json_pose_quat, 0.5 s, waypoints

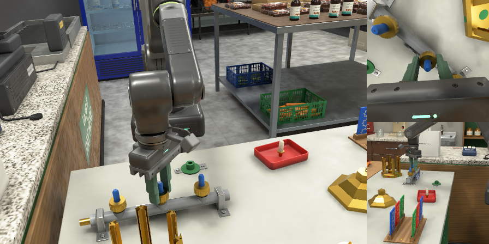R 629 -26 67, 0 0 -100, 82 -58 0, 33. Camera 1181 7 495, -90 4 -44, 7 100 -6
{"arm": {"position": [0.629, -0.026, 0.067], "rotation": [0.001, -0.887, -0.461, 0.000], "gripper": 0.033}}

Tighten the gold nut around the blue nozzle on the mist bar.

{"arm": {"rotation": [0.001, -0.982, -0.188, 0.000], "gripper": 0.048}}
